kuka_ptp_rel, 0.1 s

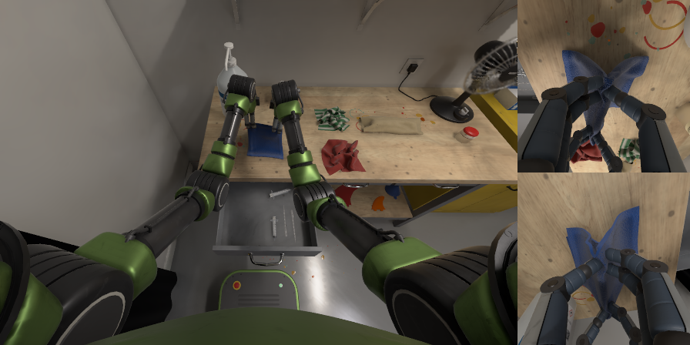R joints -14 37 81 -13 -80 -155, 717 -79 1022, 1 8 -100, -98 20 0, 2, tips 0 -10 144, 12 10 145, -12 8 147. L joints -16 42 72 -4 -74 -168, 740 30 1025, 0 -8 -100, 100 -9 0, 0, tips 0 8 144, 12 -9 145, -12 -8 147. Torso joints 654. Base. Head 0 58. Camera 105 0 1645, 53 0 -85, 0 -100 0

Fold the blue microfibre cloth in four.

R: PTP_REL {A1 -0.12, A2 0.30, A3 1.20, A4 0.16, A5 -1.42, A6 -0.49}
R: GRIP(0.0)
L: PTP_REL {A1 -0.03, A2 -0.10, A3 1.81, A4 -0.26, A5 -1.72, A6 0.31}
